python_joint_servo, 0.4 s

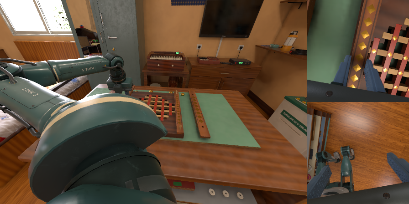R joints -7 130 35 98 -45 104 -151, 350 -329 1141, 0 0 -100, 0 -100 0, 110. L joints 78 136 -81 115 -89 78 39, 139 619 890, 11 17 -98, 86 -51 1, 27. Torso joints 284. Base. Head 66 35. Camera 65 80 1230, 34 75 -57, 91 -41 0
right.servo_j([-0.121, 2.277, 0.605, 1.716, -0.789, 1.807, -2.631])
right.gripper.move(0.110)
left.servo_j([1.359, 2.382, -1.410, 2.002, -1.545, 1.357, 0.685])
left.gripper.move(0.027)
torso.move(0.284)
base.move(0.000, 0.000, 0.000)
head.move(1.149, 0.607)

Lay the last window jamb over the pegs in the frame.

left.servo_j([1.376, 2.380, -1.447, 2.005, -1.568, 1.339, 0.688])
left.gripper.move(0.019)
